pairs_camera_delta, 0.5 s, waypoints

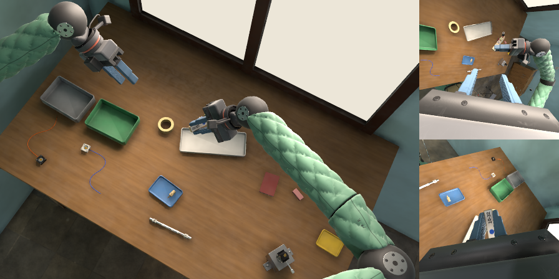R -40 -36 1335, -74 17 65, -41 -88 -24, 17. L -220 -160 1186, 54 57 61, 70 9 -71, 50. Camera 1471, 4 -37 -93

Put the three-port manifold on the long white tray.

R: position x=+13 y=+8 z=+67 rotation rx=-15.8 ry=+7.6 rz=+12.1 grip=-17 | L: position x=-11 y=-2 z=+0 rotation rx=-1.1 ry=-1.2 rz=-1.0
